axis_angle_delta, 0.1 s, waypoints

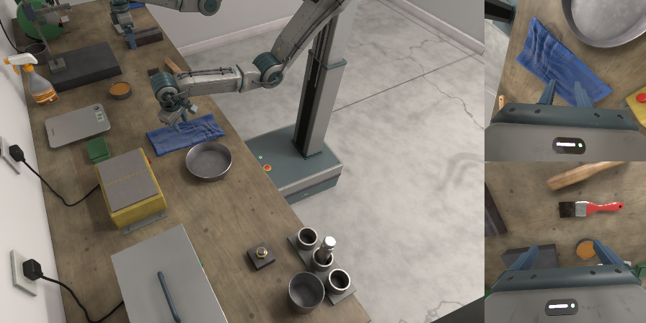R 725 -240 184, 0 0 -100, 0 100 0, 110. L 672 212 86, -16 -17 -97, 82 53 -22, 37. Camera 819 1046 910, -26 -56 -79, -91 42 0

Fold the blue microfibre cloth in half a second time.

right position: -0.1 0.0 0.0
left position: 5.7 -1.8 -0.1; rotation: 0.19 -0.31 -0.93 25.8; gripper: 4.0
